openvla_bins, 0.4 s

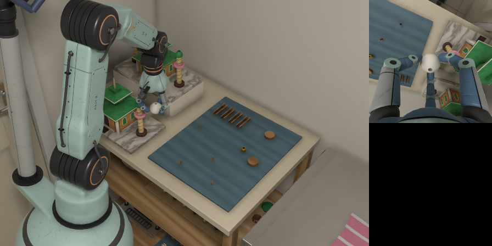R -95 -52 1546, 1 74 67, -64 -51 58, 39, tips 0 -28 146, 24 13 147, -24 14 147. Base. Camera 1180, 0 -74 -67

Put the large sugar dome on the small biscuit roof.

77 77 138 129 129 129 44 128 128 128 128 128 128 128 128 128 128 128 128
